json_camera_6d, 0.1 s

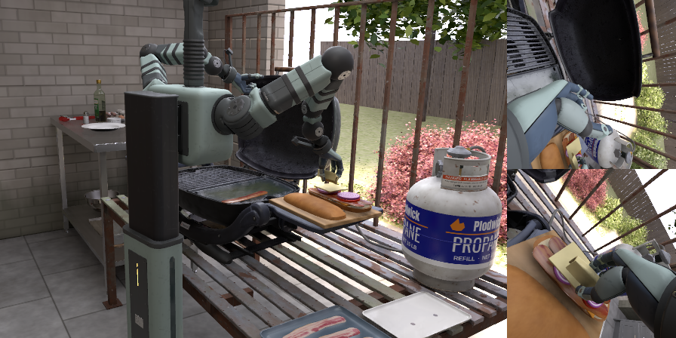R 257 29 1642, -2 97 24, 81 -12 58, 30, tips 13 18 104, 18 58 105, 3 62 105, -10 56 102. L 29 -330 1845, 100 2 -4, -2 -59 -80, 39, tips 12 -4 104, 13 -74 105, 6 -37 62, -8 -34 55. Base. Camera 772, 2 -97 -24
{"right": {"position": [0.257, 0.029, 1.642], "rotation": [-0.592, -0.206, 0.779, 0.805, -0.124, 0.580], "gripper": 0.030, "thumb": [0.013, 0.018, 0.104], "index": [0.018, 0.058, 0.105], "middle": [0.003, 0.062, 0.105], "ring": [-0.010, 0.056, 0.102]}, "left": {"position": [0.029, -0.330, 1.845], "rotation": [0.046, -0.804, 0.593, -0.021, -0.594, -0.804], "gripper": 0.039, "thumb": [0.012, -0.004, 0.104], "index": [0.013, -0.074, 0.105], "middle": [0.006, -0.037, 0.062], "ring": [-0.008, -0.034, 0.055]}, "base": [0.000, 0.000, 0.000]}

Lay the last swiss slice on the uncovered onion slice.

{"right": {"position": [0.257, 0.029, 1.642], "rotation": [-0.592, -0.203, 0.780, 0.806, -0.124, 0.579], "gripper": 0.029, "thumb": [0.013, 0.019, 0.104], "index": [0.018, 0.058, 0.105], "middle": [0.003, 0.062, 0.105], "ring": [-0.010, 0.056, 0.102]}, "left": {"position": [0.028, -0.330, 1.846], "rotation": [0.045, -0.804, 0.593, -0.023, -0.595, -0.804], "gripper": 0.039, "thumb": [0.012, -0.003, 0.105], "index": [0.013, -0.075, 0.105], "middle": [0.006, -0.037, 0.062], "ring": [-0.008, -0.034, 0.055]}, "base": [-0.009, -0.027, -0.031]}
